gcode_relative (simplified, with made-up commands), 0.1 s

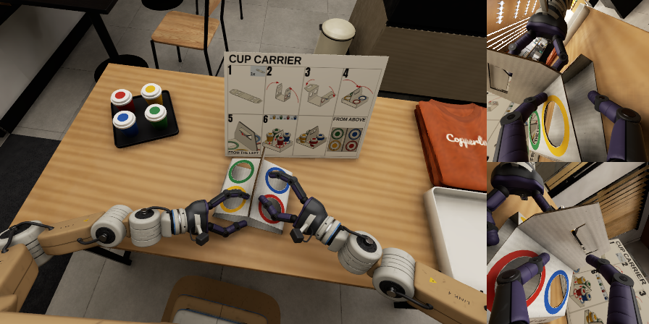R 437 -62 112, 48 87 -14, 51 -14 85, 58, tips 0 -37 146, 0 37 147. L 388 -9 49, 45 -86 -24, -62 -11 -78, 65, tips 0 40 146, 0 -41 147. Base. Camera 179 -38 678, 49 8 -87, 22 -97 3

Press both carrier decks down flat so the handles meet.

T1 G91 G1 X0.5 Y0.1 Z-0.1 A0.0 B0.0 C0.6 S59.4
T2 G91 G1 X-1.2 Y-0.7 Z-2.0 A0.4 B-3.6 C1.5 S61.6
T2 M100 (index) 0.0 0.7 -1.0
